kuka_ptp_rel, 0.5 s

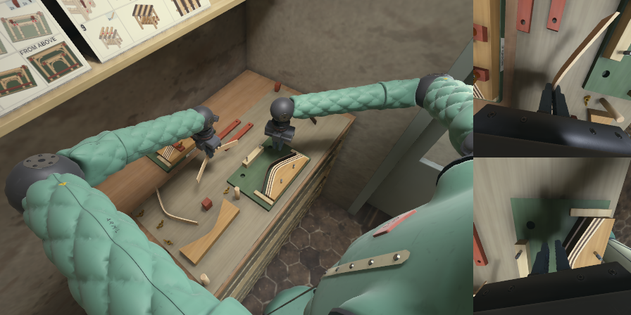R joints 40 59 -62 117 61 -86 120, 615 -314 98, 0 0 -100, -92 -39 0, 13. L joints 87 15 -115 88 87 -64 -6, 772 -70 112, 0 0 -100, -98 -18 0, 4. Torso joints 901. Base. Camera 199 224 914, 48 -36 -80, -66 -75 -5

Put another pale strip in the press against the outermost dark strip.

R: PTP_REL {A1 2.73, A2 5.94, A3 -0.38, A4 -9.58, A5 6.13, A6 5.91, A7 -38.90}
L: PTP_REL {A1 0.86, A2 -6.52, A3 0.21, A4 6.35, A5 -2.51, A6 -1.17, A7 12.43}
L: GRIP(0.1)
